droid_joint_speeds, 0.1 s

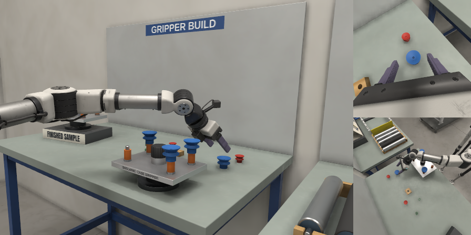R joints -18 96 93 68 110 53 -41, 1001 -217 87, 66 -21 -72, -30 -95 0, 76. Torso joints 576. Base. Camera 167 -689 335, 77 61 -16, 62 -78 2

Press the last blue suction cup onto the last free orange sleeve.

[0.16, -0.13, 0.05, -0.30, 0.02, -0.13, 0.12, 0.31, 0.000, 0.000, 0.000, 0.00]
